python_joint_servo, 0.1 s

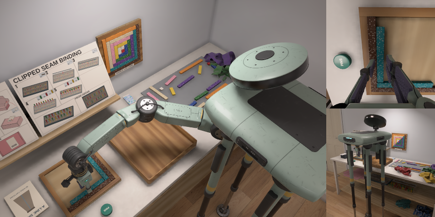R joints -43 102 -99 60 -76 88 6, 423 626 62, 0 0 -100, 100 10 0, 29. Torso joints 603. Base. Camera -212 710 1203, 52 -42 -74, -61 -79 2
arm.servo_j([-0.745, 1.774, -1.723, 1.052, -1.324, 1.538, 0.112])
arm.gripper.move(0.029)
torso.move(0.603)
base.move(0.000, 0.000, 0.000)

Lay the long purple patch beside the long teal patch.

arm.servo_j([-0.654, 1.821, -1.692, 1.170, -1.297, 1.557, 0.141])
